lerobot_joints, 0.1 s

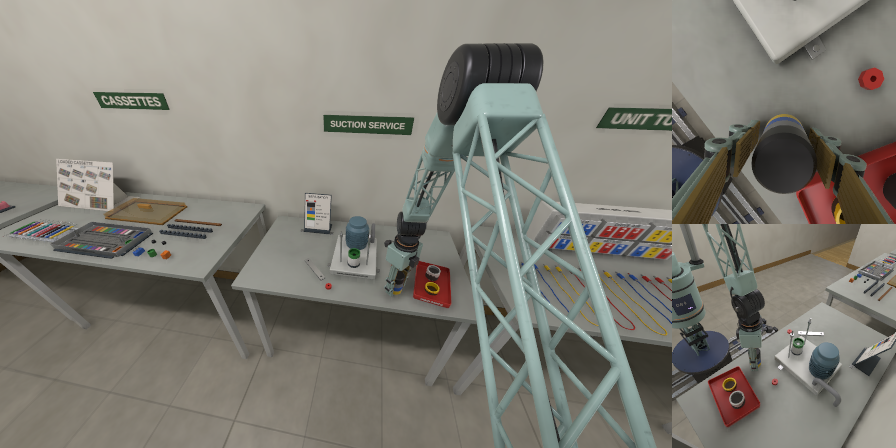R joints -5 50 111 0 19 -43, 753 68 35, 0 0 -100, 75 -67 0, 73. Torso joints 148. Camera 66 224 834, 80 13 -58, 16 -99 0
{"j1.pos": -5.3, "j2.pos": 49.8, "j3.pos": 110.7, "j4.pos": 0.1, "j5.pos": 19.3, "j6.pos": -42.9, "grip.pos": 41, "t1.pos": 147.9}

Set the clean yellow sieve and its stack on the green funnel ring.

{"j1.pos": -5.3, "j2.pos": 49.8, "j3.pos": 110.5, "j4.pos": 0.1, "j5.pos": 19.6, "j6.pos": -42.9, "grip.pos": 28, "t1.pos": 147.9}
